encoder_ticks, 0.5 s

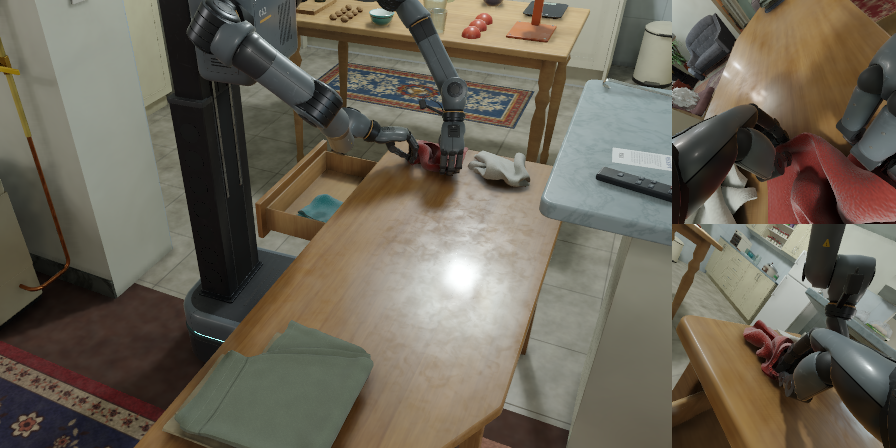R joints 61 6 -116 80 -15 -64 122, 435 197 737, 37 19 -91, 81 42 41, 0, tips 16 48 118, 25 58 124, 6 54 122, -13 56 121. L joints 69 52 -114 70 -28 27 97, 558 172 737, -6 13 -99, -34 93 14, 3, tips 18 -42 120, 25 -62 124, 6 -61 123, -14 -58 121. Torso joints 663. Base. Camera 884 -1440 1657, -32 76 -57, 93 38 -1
2738,2120,727,2959,1878,1318,3432,0,16,48,118,25,58,124,6,54,122,-13,56,121,2834,2640,751,2844,1728,2359,3146,3,18,-42,120,25,-62,124,6,-61,123,-14,-58,121,663,0,0,2048

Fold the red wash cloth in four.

2715,2103,706,2912,1797,1293,3483,0,20,66,110,23,40,116,6,48,120,-13,53,121,2854,2633,724,2843,1715,2358,3172,0,21,-64,110,23,-43,117,6,-52,121,-13,-56,121,663,0,0,2048
